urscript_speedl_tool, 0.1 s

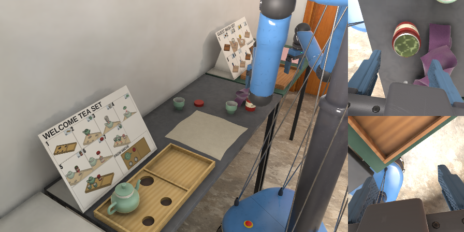R 670 742 1666, 0 100 4, 86 -2 51, 94. L 407 750 1439, 0 100 3, -66 -2 75, 74. Base. Camera 863, 0 54 84, 100 -1 0

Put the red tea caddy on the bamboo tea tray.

speedl(in_tool([0.000, 0.000, 0.000, 0.00, 0.00, 0.00]), a=5) # right
rq_move(0) # right
speedl(in_tool([0.027, -0.003, 0.041, 0.07, 0.07, 0.00]), a=5) # left
rq_move(53) # left
set_base([0.000, 0.000, 0.00])
